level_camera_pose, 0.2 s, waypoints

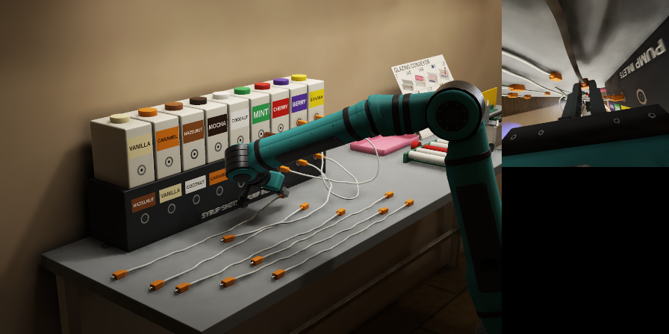R 78 652 1849, 50 59 64, -79 0 61, 14. Camera 700, 0 30 95, 100 2 0
R519663712550559564421500561014

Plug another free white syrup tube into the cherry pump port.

R516657709528558576406500534000
